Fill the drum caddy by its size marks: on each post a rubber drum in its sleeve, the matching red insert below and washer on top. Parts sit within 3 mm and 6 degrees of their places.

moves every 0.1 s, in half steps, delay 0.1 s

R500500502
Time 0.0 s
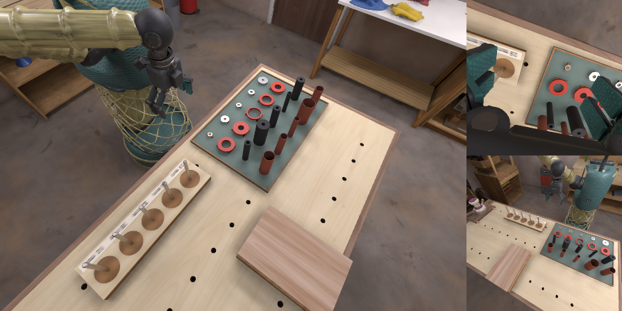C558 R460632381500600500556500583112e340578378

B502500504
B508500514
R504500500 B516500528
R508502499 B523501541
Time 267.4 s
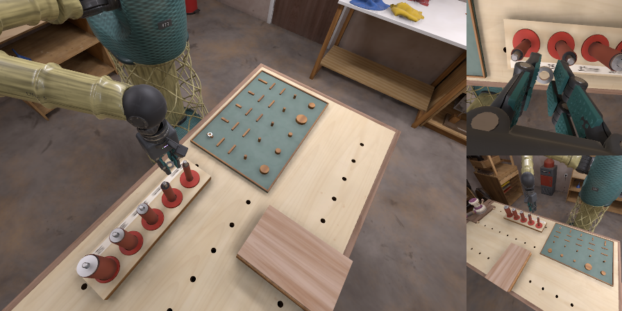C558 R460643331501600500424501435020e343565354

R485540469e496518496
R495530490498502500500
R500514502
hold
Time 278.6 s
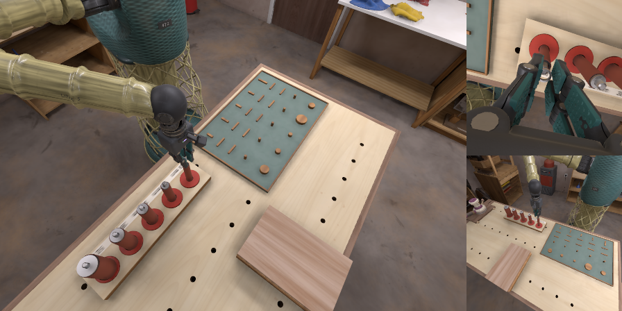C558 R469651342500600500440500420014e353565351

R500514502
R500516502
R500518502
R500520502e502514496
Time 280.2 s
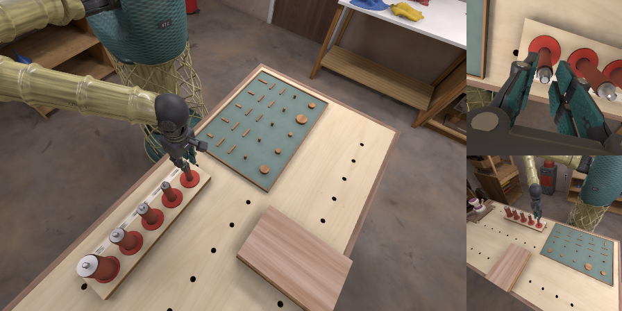C558 R469657342500600500440500420026e354568350

R500432502500500500540e491478509
R502414502500500500540e489472511
R502408502500498500540e491470511
R500412502500500500532e493470511
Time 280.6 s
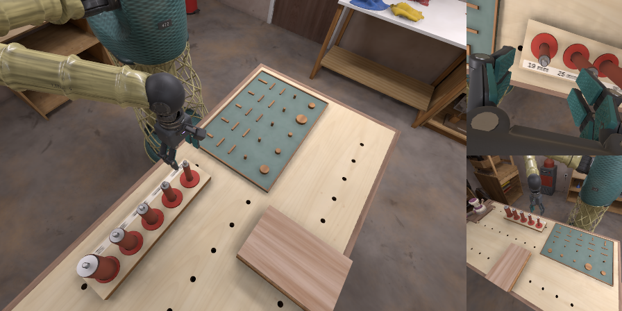C558 R469641342501600500441500420091e351563352

R500426500e497472510
R500448500500500502500e501480508
R502468500
R502486500
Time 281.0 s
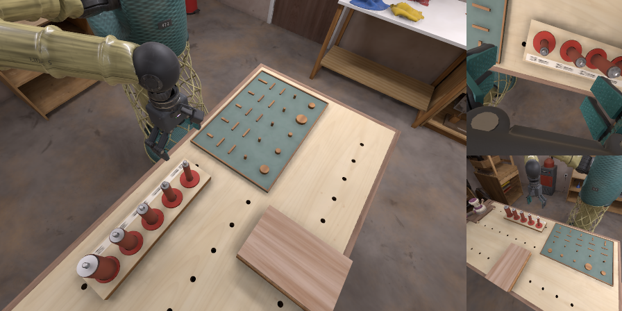C558 R469626342501600500441500420112e350557355

hold
R500500502
hold
hold
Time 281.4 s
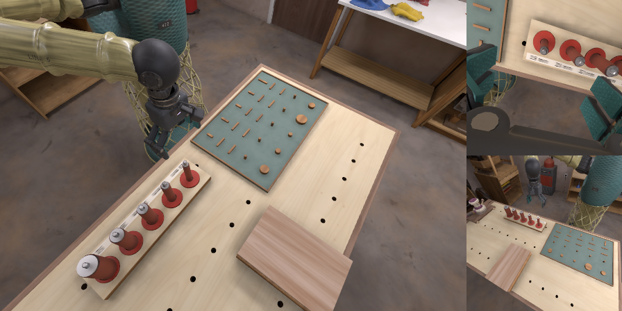C558 R469625342500600500441500420112e350556355

hold
hold
hold
hold
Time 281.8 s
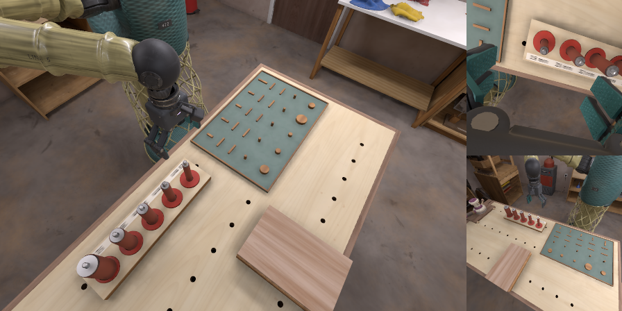C558 R469625342500600500441500420112e350556355

done
